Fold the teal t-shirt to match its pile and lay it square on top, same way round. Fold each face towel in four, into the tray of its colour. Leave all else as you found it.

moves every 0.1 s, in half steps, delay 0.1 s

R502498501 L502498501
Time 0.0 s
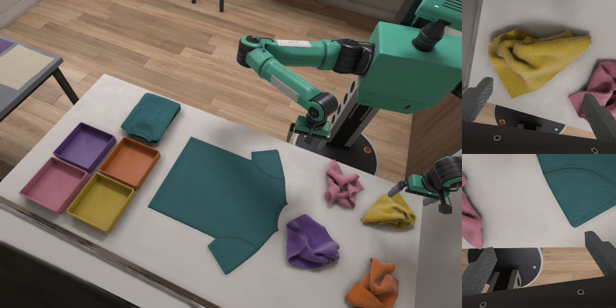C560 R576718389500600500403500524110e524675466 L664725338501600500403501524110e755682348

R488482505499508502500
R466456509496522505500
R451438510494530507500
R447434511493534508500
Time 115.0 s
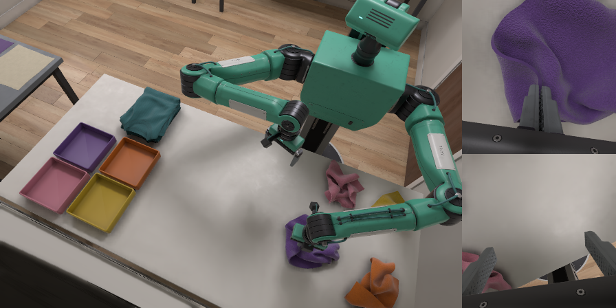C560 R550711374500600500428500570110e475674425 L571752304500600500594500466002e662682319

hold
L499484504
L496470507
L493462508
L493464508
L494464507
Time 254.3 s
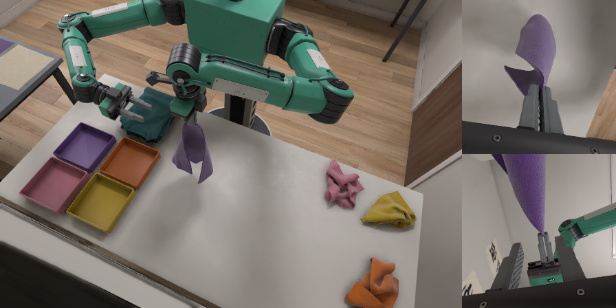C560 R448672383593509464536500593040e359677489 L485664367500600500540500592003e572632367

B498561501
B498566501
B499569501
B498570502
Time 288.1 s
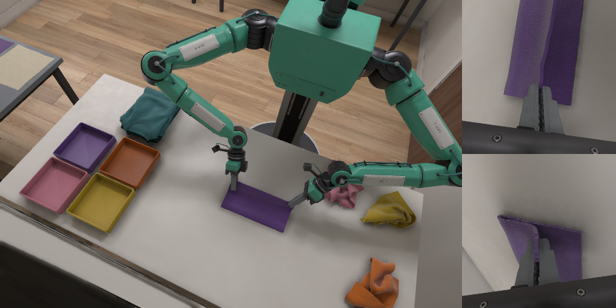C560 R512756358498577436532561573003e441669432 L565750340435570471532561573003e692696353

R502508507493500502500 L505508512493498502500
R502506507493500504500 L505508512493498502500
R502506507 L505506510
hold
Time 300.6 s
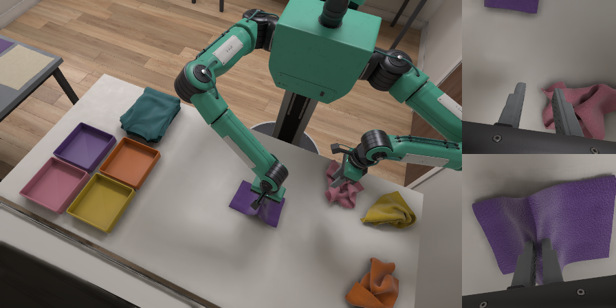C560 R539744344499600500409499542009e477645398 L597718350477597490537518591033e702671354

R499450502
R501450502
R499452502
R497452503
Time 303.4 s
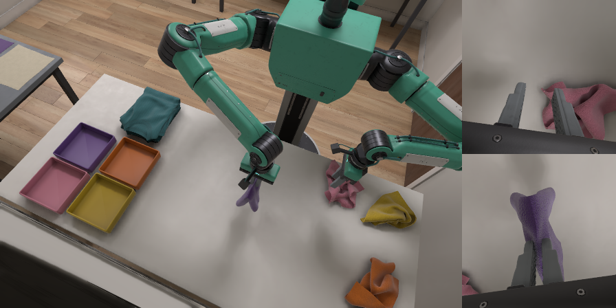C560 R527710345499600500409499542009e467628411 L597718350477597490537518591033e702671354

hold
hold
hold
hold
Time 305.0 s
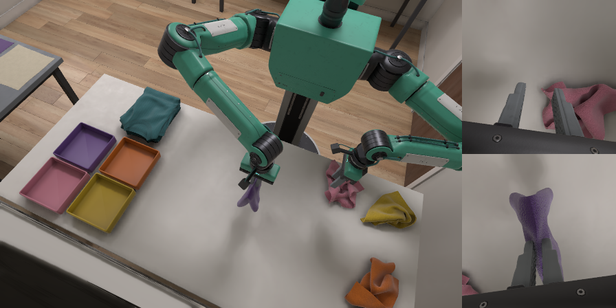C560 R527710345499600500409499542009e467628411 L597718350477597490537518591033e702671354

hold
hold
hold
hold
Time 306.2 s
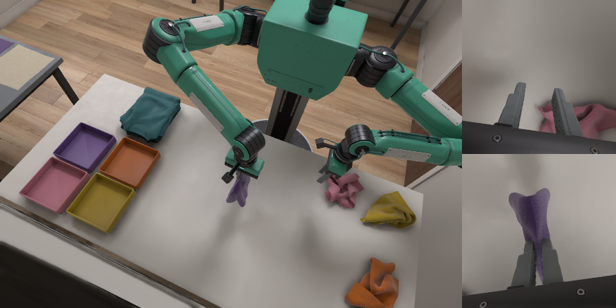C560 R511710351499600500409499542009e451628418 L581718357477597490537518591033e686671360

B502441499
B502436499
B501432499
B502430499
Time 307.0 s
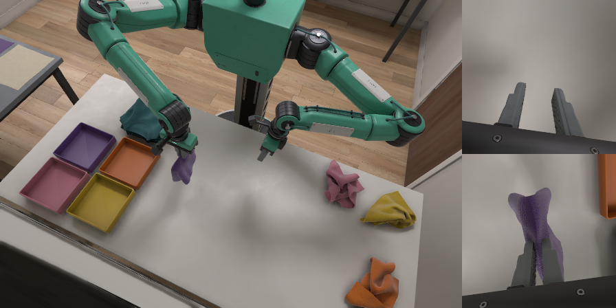C560 R454710374499600500409499542009e398628439 L525718380477597490537518591033e633671381

L501498502502500501500 B501438499
B501443499
L501498502500500500500 B502450500
B502457500
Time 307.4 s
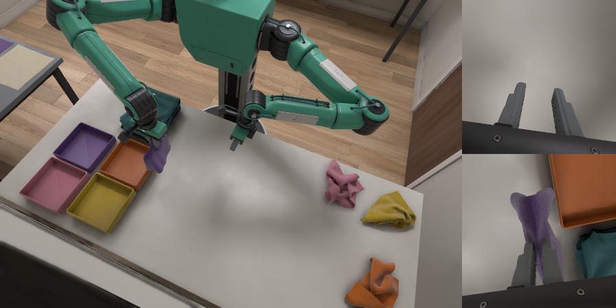C560 R432710383499600500410499543009e375627449 L503718389477597491537517591033e611671390

B501465500
B500473499
B500482500
hold
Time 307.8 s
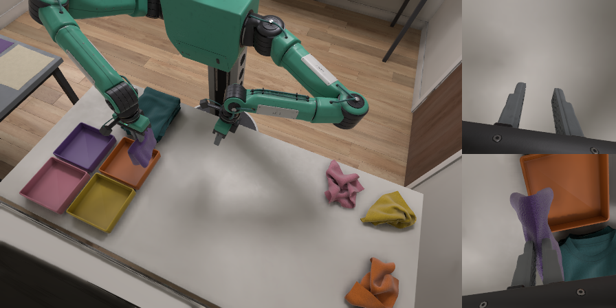C560 R423710387499600500410500543009e364627454 L494718392477597491537517591033e599671395

hold
hold
hold
hold
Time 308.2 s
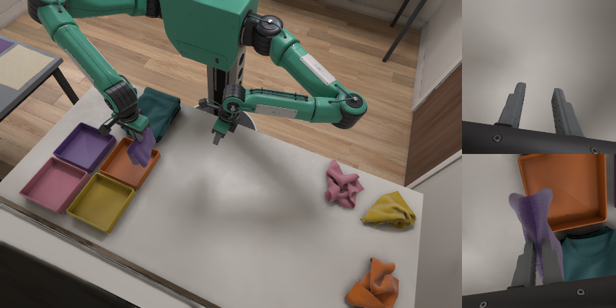C560 R424710387499600500410499543009e364628453 L494718392477597491537517591033e599671395

hold
hold
hold
hold
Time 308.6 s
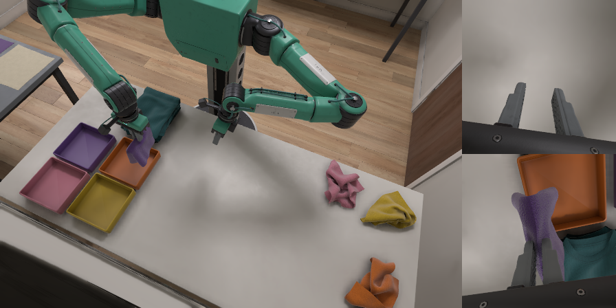C560 R424710387499600500410499543009e364628454 L494718392477597491537517591033e599671395

hold
hold
hold
hold
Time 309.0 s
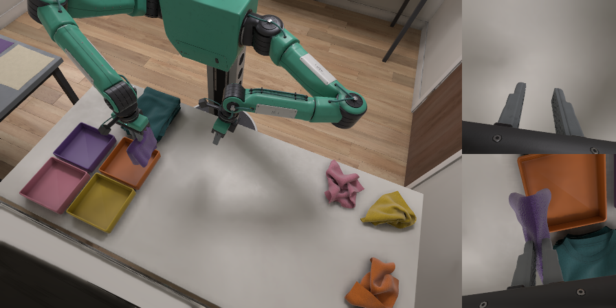C560 R424710387499600500410499543009e364628454 L494718392477597491537517591033e599671395

hold
hold
hold
hold
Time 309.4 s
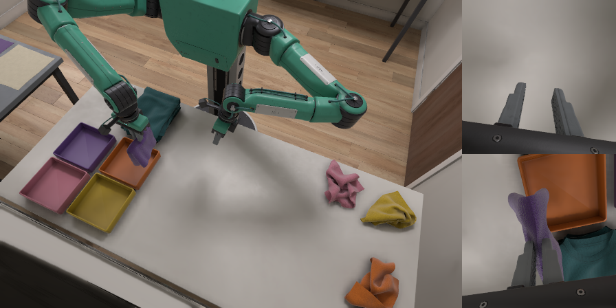C560 R424710387499600500410499543009e364628454 L494718392477597491537517591033e599671395

hold
hold
hold
hold
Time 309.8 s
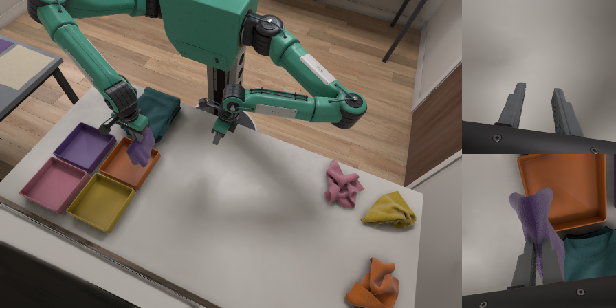C560 R424710387499600500410499543009e364628454 L494718392477597491537517591033e599671395

hold
hold
hold
hold
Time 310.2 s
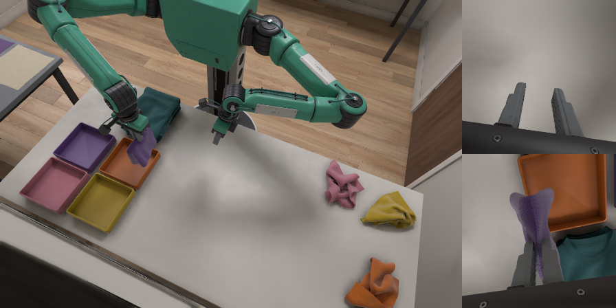C560 R424710387499600500410499543009e364628454 L494718392477597491537517591033e599671395

hold
hold
hold
hold
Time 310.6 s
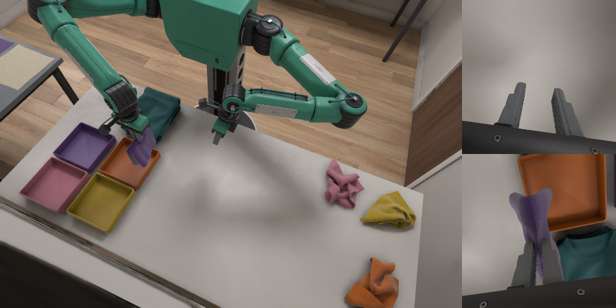C560 R424710387499600500410499543009e364628454 L494718392477597491537517591033e599671395

hold
hold
hold
hold
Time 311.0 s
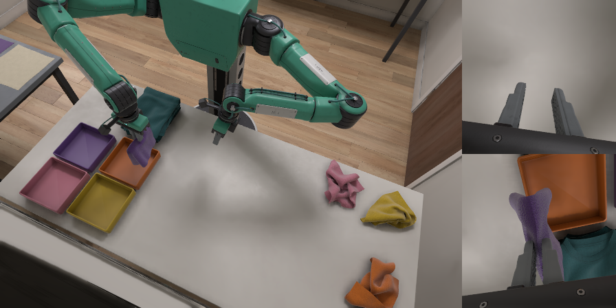C560 R424710387499600500410499543009e364628454 L494718392477597491537517591033e599671395

hold
hold
hold
hold
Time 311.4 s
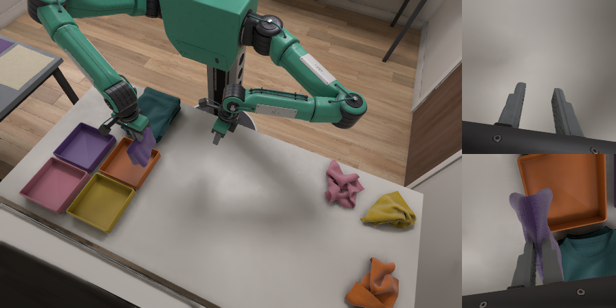C560 R424710387499600500410499543009e364628454 L494718392477597491537517591033e599671395

hold
hold
hold
hold
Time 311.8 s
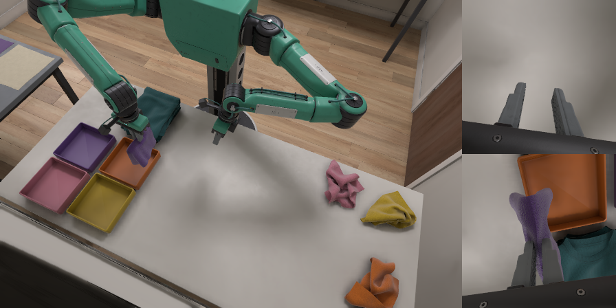C560 R424710387499600500410499543009e364628454 L494718392477597491537517591033e599671395

hold
hold
hold
R480506503
R463514504
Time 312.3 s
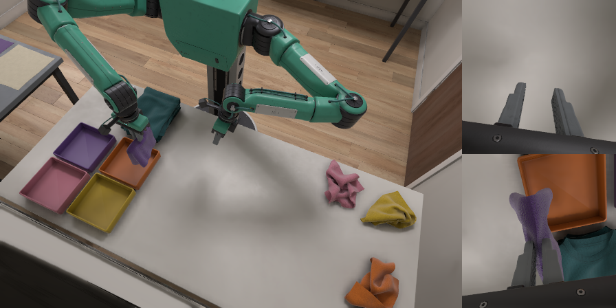C560 R423710387499600500410499543009e363628454 L494718392477597491537517591033e599671395

R453520503501498498500
R453520503
R453520503500498500500
R455518503
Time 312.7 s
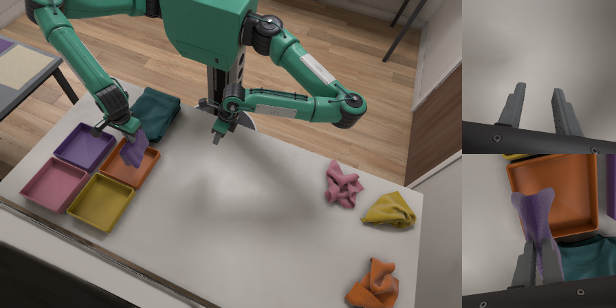C560 R413715387500600500409500541009e358632457 L494718392477597491537517591033e599671395

R455518503498498499500
R457518504
R470520504e488514507
R485524502499500498500e496512499
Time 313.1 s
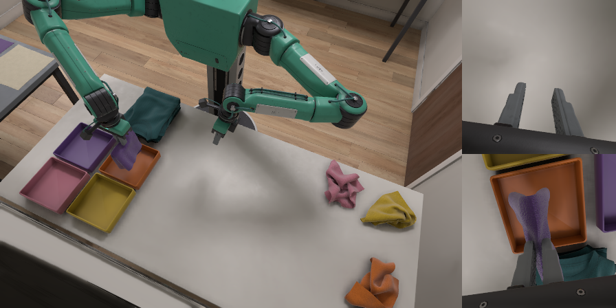C560 R405718387500600500409500541009e354635460 L494718392477597491537517591033e599671395

R494526500
R496524501499500498500
R496522501497500495500
R496526501
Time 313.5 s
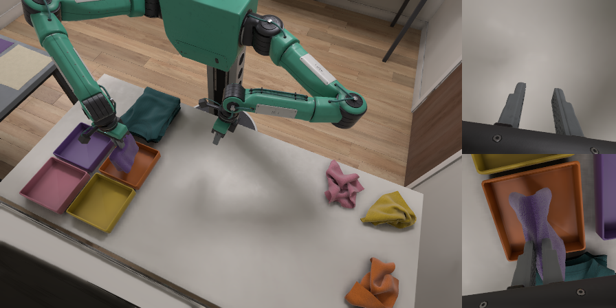C560 R403725387503600499409503541009e353638460 L494718392477597491537517591033e599671395

R494526500499498496500
R492524500497498495500
R484520504495500494500
R474516509496500493500
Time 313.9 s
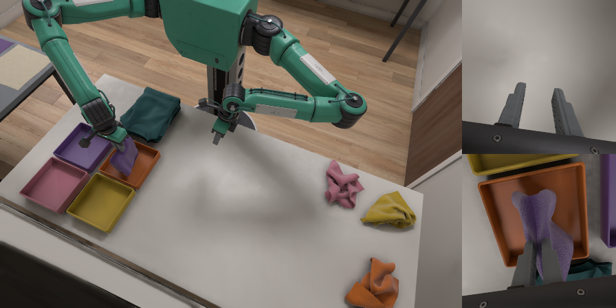C560 R402730386506600497409506540008e350642461 L494718392477597491537517591033e599671395

R470514510497500491500
R469516512497500491500
R470516510495500490500
R470514510495500490500
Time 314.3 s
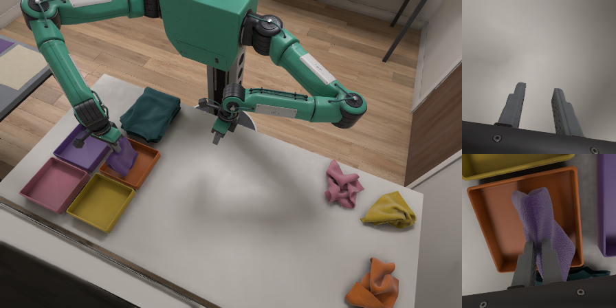C560 R396733388511599495409512540008e345646467 L494718392477597491537517591033e599671395

R467510513496500493500
R465506519496500493500e479508529
R463504518497500491500e478510531
R461504518497500491500
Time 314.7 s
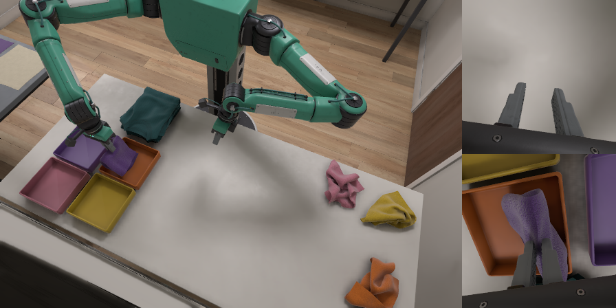C560 R389735391517598492410519539008e340648474 L494718392477597491537517591033e599671395

R461506520496500493500
R463504518496500493500
R463504518496500493500
R463504520498500493500
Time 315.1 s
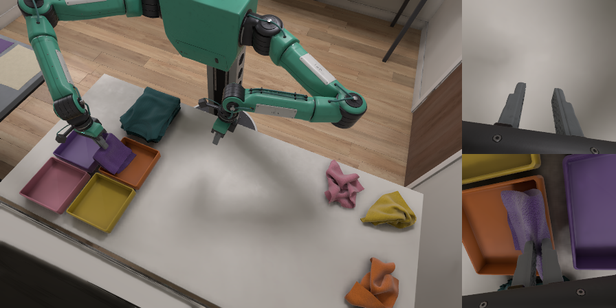C560 R381737394523597490411525539008e335652482 L494718392477597491537517591033e599671395

R463504520498500493500
R464504516496502493500
R466504517496500493500
R466504517498500493500
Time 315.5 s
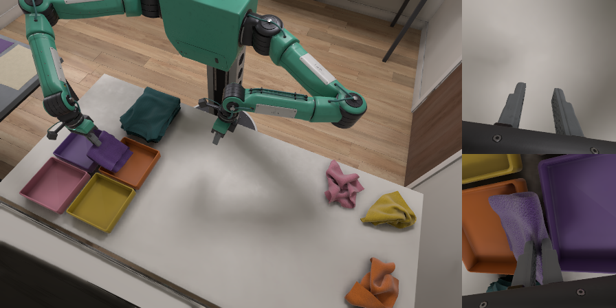C560 R373738397528595487413530539008e331655489 L494718392477597491537517591033e599671395

R466504517498500493500
R466504517496500493500
R465504519496500493500e491510522
R465504519498500493500
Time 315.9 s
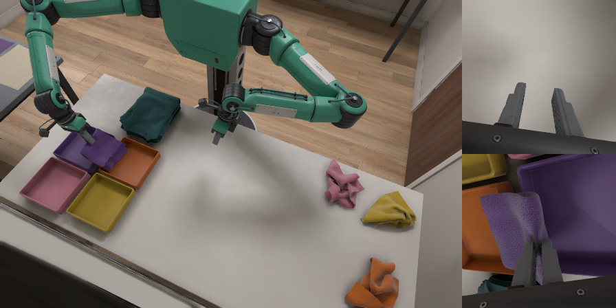C560 R366739401532594485414535538008e329658496 L494718392477597491537517591033e599671395

R468506516497500495500
R471508514497500495500
R471508514
R472508517499500498500
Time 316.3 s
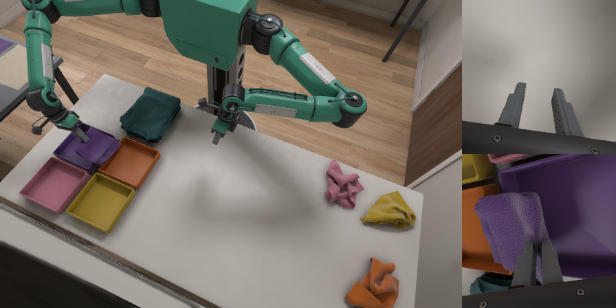C560 R359741404536592484416539537008e327660500 L494718392477597491537517591033e599671395

R473506515499500498500
R471506514499500496500
R471508514497500495500
R473510515
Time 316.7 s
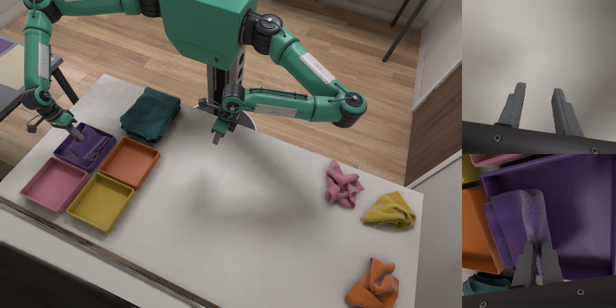C560 R353743406538591484417541537008e326662504 L494718392477597491537517591033e599671395

R478514512
R485518508
R489520507
R490520505
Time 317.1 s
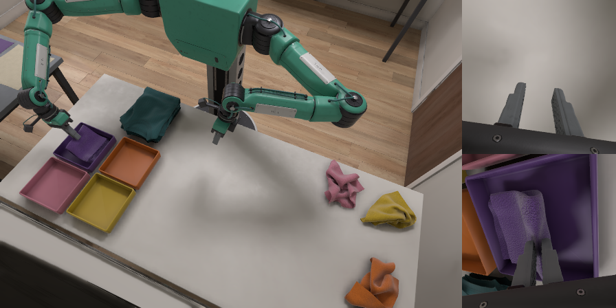C560 R348747409539591483417542536008e326664506 L494718392477597491537517591033e599671395

R494518505
R501516502e502502486
R506514500
R506514500
